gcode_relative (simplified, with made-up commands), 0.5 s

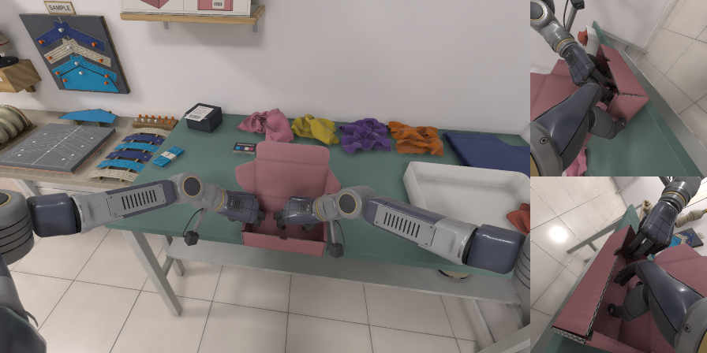R 580 -6 819, 37 4 -93, 3 100 6, 44, tips 13 18 124, 23 76 125, 6 78 125, -10 40 66, -21 39 59. L 574 124 830, 46 -4 -88, 4 100 -3, 9, tips 16 -37 122, 23 -62 124, 6 -60 123, -10 -42 58, -21 -40 53. Base. Head 8 42. Camera 113 12 1421, 74 10 -67, 14 -99 0

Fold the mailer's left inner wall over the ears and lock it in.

T1 G91 G1 X-0.1 Y0.3 Z0.1 A0.0 B0.0 C0.0 S48.7
T1 M100 (thumb) 1.5 -2.2 0.3
T1 M100 (index) 1.2 3.0 0.6
T2 G91 G1 X0.7 Y0.5 Z0.3 A-2.0 B-0.1 C-0.2 S0.0
T2 M100 (thumb) 0.6 -8.7 -4.6
T2 M100 (index) -0.2 5.4 -1.3
T2 M100 (middle) -0.5 8.3 -2.8
T2 M100 (ring) 0.2 -0.7 -1.6
T2 M100 (little) 0.4 -0.5 -1.2
